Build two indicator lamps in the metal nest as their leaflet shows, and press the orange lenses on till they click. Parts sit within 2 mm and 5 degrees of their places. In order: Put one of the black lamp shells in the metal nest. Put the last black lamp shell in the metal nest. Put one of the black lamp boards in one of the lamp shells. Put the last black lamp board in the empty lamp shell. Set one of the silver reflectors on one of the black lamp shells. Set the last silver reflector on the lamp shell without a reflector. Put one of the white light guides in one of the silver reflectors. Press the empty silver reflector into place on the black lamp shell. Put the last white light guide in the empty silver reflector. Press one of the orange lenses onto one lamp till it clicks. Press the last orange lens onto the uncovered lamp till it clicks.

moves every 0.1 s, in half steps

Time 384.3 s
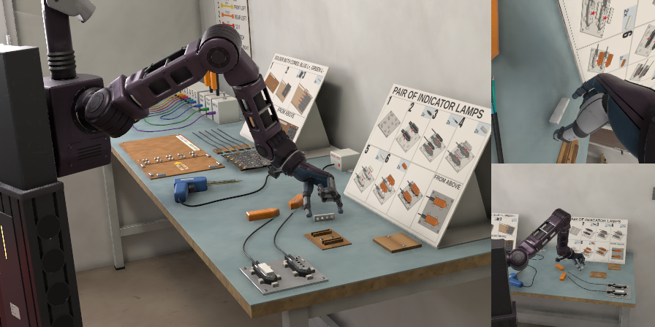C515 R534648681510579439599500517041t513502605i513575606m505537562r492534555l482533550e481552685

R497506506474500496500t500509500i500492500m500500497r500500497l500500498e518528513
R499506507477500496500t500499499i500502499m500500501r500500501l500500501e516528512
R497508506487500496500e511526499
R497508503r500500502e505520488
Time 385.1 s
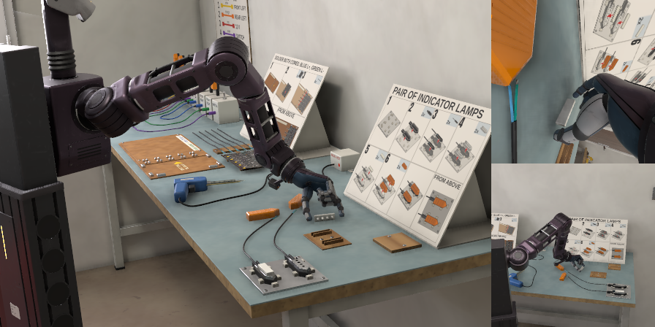C515 R534650682512569429599500516043t513502604i513577605m505537562r492534556l482533550e485559686

hold
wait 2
R500498503t500506500i500494500
R502498504
Rt500506500i500495500
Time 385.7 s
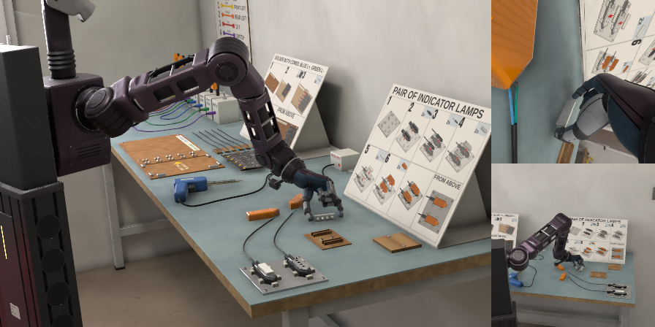C515 R535651682512569429599500516036t513506604i513573605m505537562r492534556l482533550e485559686

Rt500504500i500495500
Rt500504500i500495500
Rt500504500i500495500
Rt500500501i500498500
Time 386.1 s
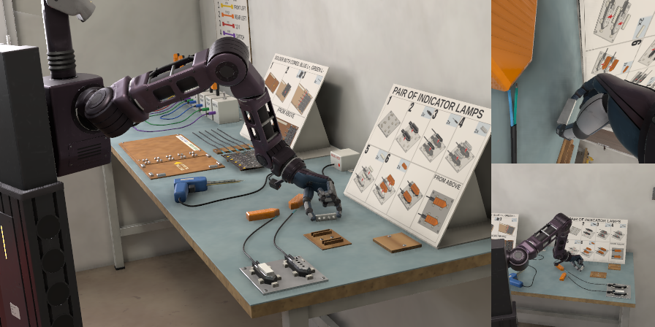C515 R535651682512569429599500516030t513510604i513568605m505537562r492534556l482533550e485559686

Rt500504500i500496500l500500499
Rt501509499i501491499m500500497r500500498l500500498
Rt501513499i501488499l501500498
Rr500500497l501500498
